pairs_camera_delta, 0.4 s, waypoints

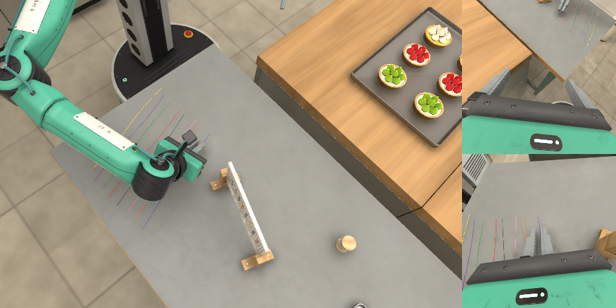R -85 -22 870, 35 -35 87, 85 52 -14, 8. L 85 -427 938, -22 93 31, -98 -22 -3, 110. Camera 828, 7 -38 -92

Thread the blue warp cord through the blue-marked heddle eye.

R: position x=+1 y=+3 z=+20 rotation rx=-0.2 ry=+0.0 rz=+0.0 grip=+1 | L: position x=+0 y=+0 z=+0 rotation rx=-0.1 ry=+0.0 rz=+0.0
